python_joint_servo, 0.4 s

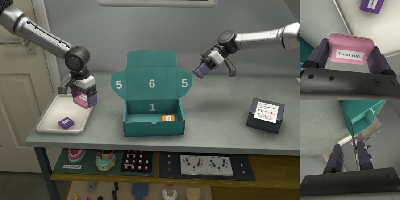R joints 5 50 -53 108 90 -62 -63, 212 -166 163, -40 68 -61, -90 -16 41, 30. L joints 24 61 -109 122 7 -59 61, 94 284 101, 0 0 -100, 57 82 0, 81. Torso joints 725. Base. Camera -780 -22 704, 82 5 -57, 5 -100 0
right.servo_j([0.079, 0.867, -0.932, 1.883, 1.572, -1.085, -1.102])
right.gripper.move(0.030)
left.servo_j([0.413, 1.062, -1.909, 2.133, 0.130, -1.030, 1.060])
left.gripper.move(0.081)
torso.move(0.725)
base.move(0.000, 0.000, 0.000)

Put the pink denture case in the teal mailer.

left.servo_j([0.397, 0.910, -2.013, 2.190, 0.035, -1.214, 0.918])
left.gripper.move(0.074)
